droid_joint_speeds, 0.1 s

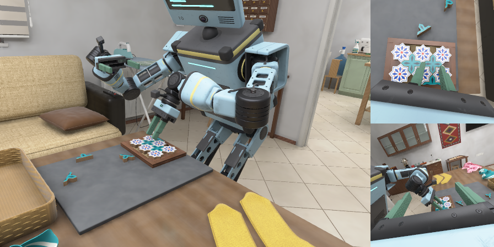R joints 77 29 -22 103 -63 71 -41, 506 -79 283, -8 99 -7, 100 7 -6, 110. L joints 109 34 -87 127 -133 89 84, 485 89 67, 51 -7 -86, -14 -99 0, 35. Torso joints 329. Base. Camera 975 820 442, -62 -70 -35, -76 65 6

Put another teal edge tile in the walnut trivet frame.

[0.00, 0.00, 0.00, 0.00, 0.00, 0.00, 0.00, 0.00, 0.11, 0.29, -0.06, -0.28, 0.19, -0.80, -1.01, 0.63, 0.000, 0.000, 0.000, 0.00]
